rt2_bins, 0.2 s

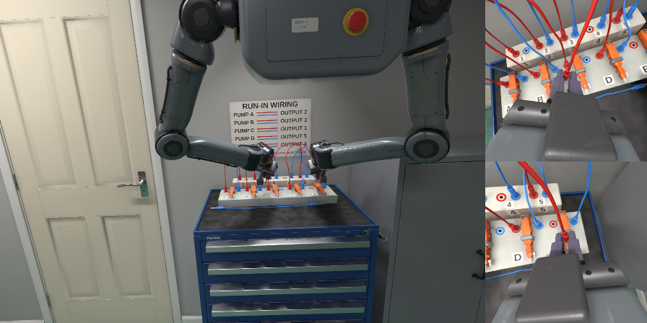R 467 -163 128, 69 -20 -69, -4 -97 23, 13. L 470 74 137, 75 -13 -65, -38 -89 -26, 13. Base. Camera -602 157 463, 97 2 -23, 1 -100 -5

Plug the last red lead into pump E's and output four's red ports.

0 141 142 130 158 103 105 255 147 95 132 90 125 132 255 128 128 128
